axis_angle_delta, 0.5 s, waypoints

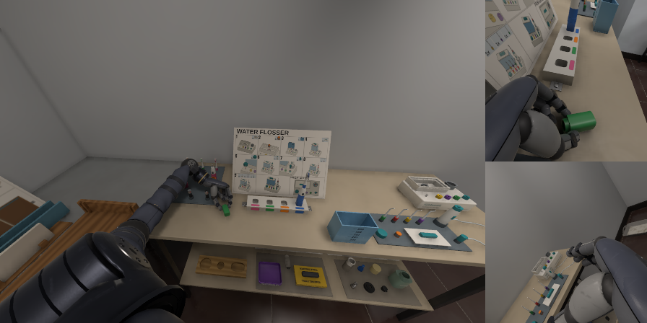R 338 -470 290, 71 67 -21, 69 -72 3, 96, tips 15 -12 123, 21 106 124, 4 106 125, -13 107 122, -28 104 102. L 435 368 17, -40 -58 -71, -82 57 0, 9, tips 15 -30 124, 15 -64 125, 7 -43 72, -10 -40 63, -21 -39 57. Base. Head 36 36. Camera 121 51 567, 66 47 -59, 58 -81 0

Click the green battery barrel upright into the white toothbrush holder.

right position: 0.0 0.0 0.0
left position: 0.0 0.0 0.8; rotation: -0.15 0.23 -0.96 0.8; gripper: 0.0; thumb: 0.1 -1.3 -0.4; index: 0.2 1.2 -0.4; middle: 0.0 0.0 -0.7; ring: 0.0 -0.1 -0.6; little: 0.0 -0.1 -0.5
base: 0.0 0.0 0.0
head: -0.1 0.0
